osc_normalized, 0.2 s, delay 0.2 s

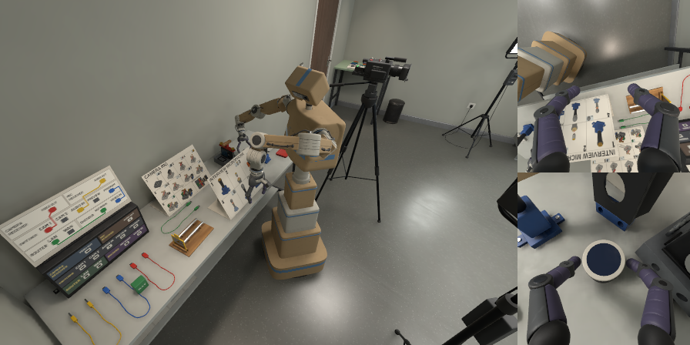R 334 -428 899, -4 71 -71, 100 6 0, 69, tips 0 -43 146, 0 43 147. L 398 395 1197, 0 0 -100, 83 55 0, 73, tips 0 45 146, 0 -45 147. Base. Camera 558 1231 2033, -15 -76 -63, -98 20 0

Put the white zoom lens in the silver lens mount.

[0.000, 0.000, 0.000, 0.000, 0.000, 0.000, 0.68, 0.000, 0.094, -0.029, 0.000, -0.141, -0.052, 0.000, 0.000, 0.000, 0.000, 0.000, 0.000, -0.17, 0.000, 0.000, 0.000, 0.000, 0.000, 0.000, 0.000, 0.000, 0.000]
